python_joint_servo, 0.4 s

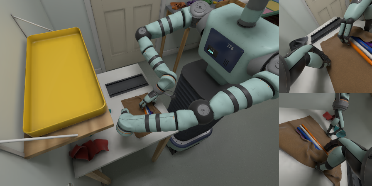R joints 77 32 -93 111 56 -100 139, 444 -19 14, 6 0 -100, 100 0 6, 55, tips 13 6 104, 18 72 105, 4 73 105. L joints 77 13 -61 26 135 -84 -42, 567 8 14, -26 -3 -97, -9 100 0, 0, tips 12 -37 104, 18 -44 105, 3 -39 104. Torso joints 228. Base. Camera 676 337 709, -26 -53 -80, -91 40 3
right.servo_j([1.339, 0.556, -1.617, 1.939, 0.976, -1.750, 2.425])
right.gripper.move(0.055)
right.move_thumb(0.013, 0.006, 0.104)
right.move_index(0.018, 0.072, 0.105)
right.move_middle(0.004, 0.073, 0.105)
left.servo_j([1.339, 0.225, -1.069, 0.446, 2.354, -1.459, -0.737])
left.gripper.move(0.000)
left.move_thumb(0.012, -0.037, 0.104)
left.move_index(0.018, -0.044, 0.105)
left.move_middle(0.003, -0.039, 0.104)
torso.move(0.228)
base.move(0.000, 0.000, 0.000)

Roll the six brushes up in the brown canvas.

right.servo_j([1.338, 0.555, -1.619, 1.936, 0.971, -1.749, 2.425])
right.move_thumb(0.013, 0.005, 0.105)
right.move_index(0.017, 0.072, 0.106)
right.move_middle(0.003, 0.073, 0.105)
left.servo_j([1.339, 0.221, -1.069, 0.437, 2.355, -1.462, -0.741])
left.move_thumb(0.013, -0.042, 0.103)
left.move_index(0.017, -0.039, 0.104)
left.move_middle(0.003, -0.038, 0.104)
